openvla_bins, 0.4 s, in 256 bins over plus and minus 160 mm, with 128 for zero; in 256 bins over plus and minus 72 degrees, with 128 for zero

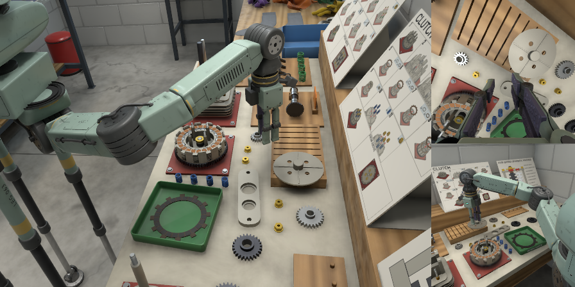R 132 -30 956, 10 80 59, 38 51 -77, 33. Base. Camera 691, -9 -79 -61

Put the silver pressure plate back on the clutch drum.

182 158 101 129 110 116 70 128 128 128
